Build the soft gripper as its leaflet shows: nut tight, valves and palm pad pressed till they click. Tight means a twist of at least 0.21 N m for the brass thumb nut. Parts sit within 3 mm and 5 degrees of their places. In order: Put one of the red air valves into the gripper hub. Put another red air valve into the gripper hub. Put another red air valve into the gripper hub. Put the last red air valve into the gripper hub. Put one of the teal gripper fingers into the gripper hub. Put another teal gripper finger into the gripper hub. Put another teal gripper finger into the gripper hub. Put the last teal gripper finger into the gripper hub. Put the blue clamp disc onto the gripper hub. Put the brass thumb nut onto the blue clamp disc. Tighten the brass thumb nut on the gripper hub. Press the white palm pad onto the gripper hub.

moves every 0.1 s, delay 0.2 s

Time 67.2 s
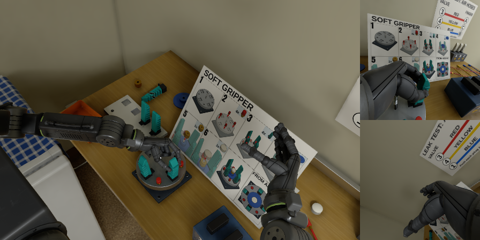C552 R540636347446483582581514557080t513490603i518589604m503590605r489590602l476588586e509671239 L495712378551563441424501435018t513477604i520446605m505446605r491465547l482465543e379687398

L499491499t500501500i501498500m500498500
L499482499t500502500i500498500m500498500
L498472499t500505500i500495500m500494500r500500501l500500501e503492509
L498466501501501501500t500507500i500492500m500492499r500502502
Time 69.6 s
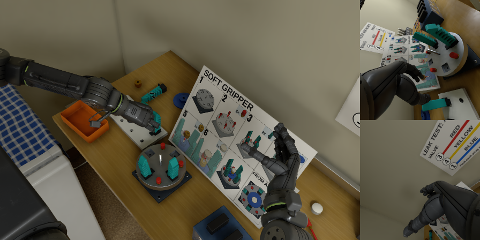C552 R540636347446483582581514557080t513490603i518589604m503590605r489590602l476588586e509671239 L473709413523588543411501546038t513486604i520436605m505436605r492467555l482467550e371656420

L498521524519521484500
L504519519512514489500
L506512512506507494500
hold
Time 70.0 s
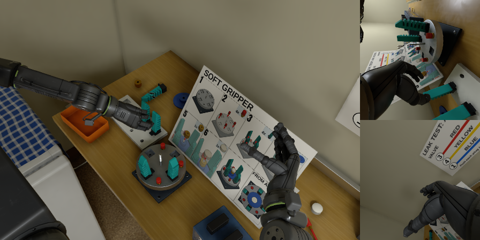C552 R540635347446483582581514557080t513490603i518589604m503590605r489590602l476588586e509671239 L470716422551567554428500569038t513486604i520436605m505436605r492467555l482467550e364655418

hold
L500500499
hold
hold
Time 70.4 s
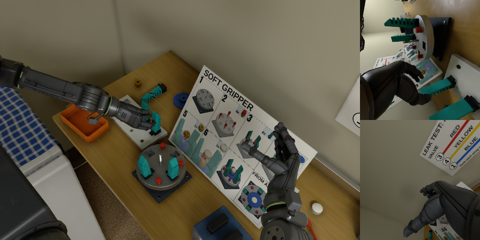C552 R541636347446483582581515557080t513490603i518589604m503590605r489590602l476588586e509671239 L472719425558561554432500573038t513486604i520436605m505436605r492467555l482467550e366656419

hold
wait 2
L499500499
hold
hold
